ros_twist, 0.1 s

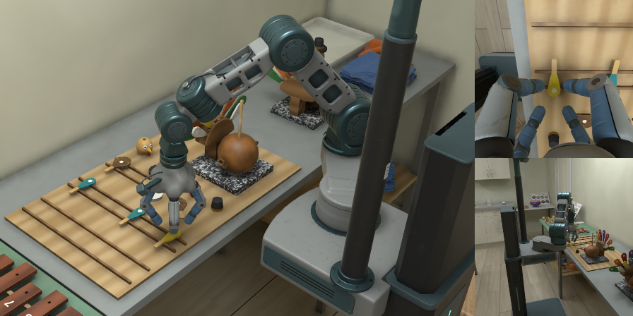R 381 223 71, 0 -1 -100, 72 -70 0, 49, tips 0 -34 157, 34 0 157, 0 34 157, -34 0 157. Base. Camera -515 1151 1114, 51 -66 -56, -76 -64 6

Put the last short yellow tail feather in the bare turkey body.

twist: {linear: {x: 0.000, y: 0.000, z: 0.000}, angular: {x: 0.00, y: 0.00, z: 0.00}}
gripper: {position: 0.049}
thumb: {thumb_x: 0.000, thumb_y: 0.000, thumb_z: 0.000}
index: {index_x: 0.000, index_y: 0.000, index_z: 0.000}
middle: {middle_x: 0.000, middle_y: 0.000, middle_z: 0.000}
ring: {ring_x: 0.000, ring_y: 0.000, ring_z: 0.000}
cmd_vel: {linear: {x: 0.000, y: 0.000}, angular: {z: 0.00}}
